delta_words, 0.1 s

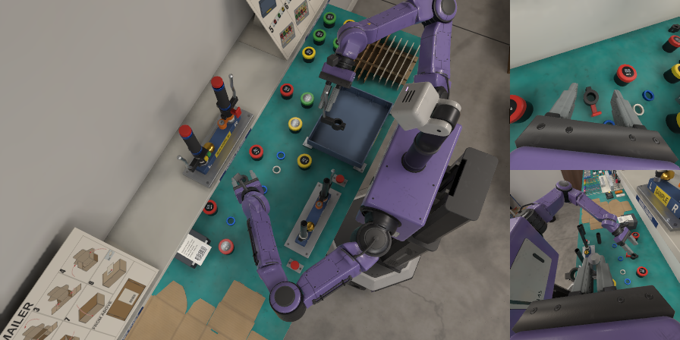R 100 1147 615, -38 53 -76, -89 0 45, 13. L -191 1458 497, -29 65 71, 93 0 38, 62. Base. Camera 1556, -9 94 34, 99 10 0

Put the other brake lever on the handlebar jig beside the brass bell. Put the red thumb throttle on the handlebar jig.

R right 0 tipaway 0 close 13 L left 3 down 11 away 7 ccw 7 B500500500
